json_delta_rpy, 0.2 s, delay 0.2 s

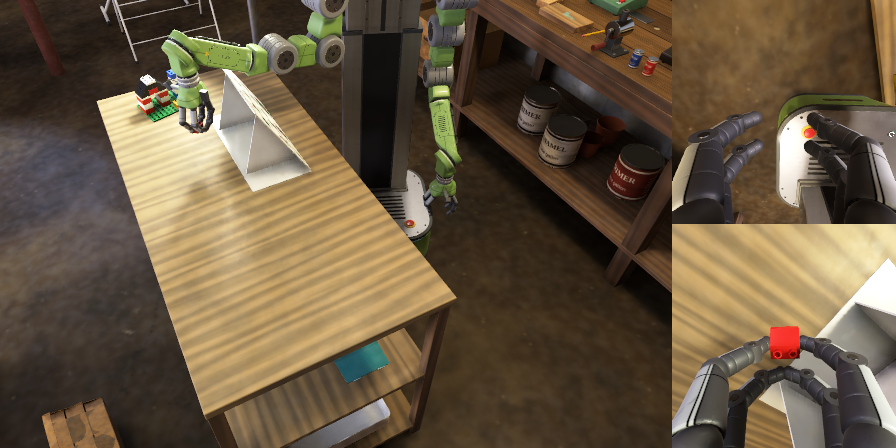R 336 -584 926, 0 0 -100, -89 45 0, 25, tips 19 -19 146, 18 22 146, -18 5 141, -18 -5 141. L 249 206 442, 0 0 -100, 0 -100 0, 49, tips 18 33 146, 18 -33 146, -18 -33 146, -18 33 146. Base. Camera 1634 -224 1865, -68 2 -73, 5 100 -2

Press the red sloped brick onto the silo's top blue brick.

{"right": {"position": {"x": -46.6, "y": -34.1, "z": 3.3}, "rotation": {"roll": 0.1, "pitch": -0.2, "yaw": -16.8}, "grip": 0.08}}
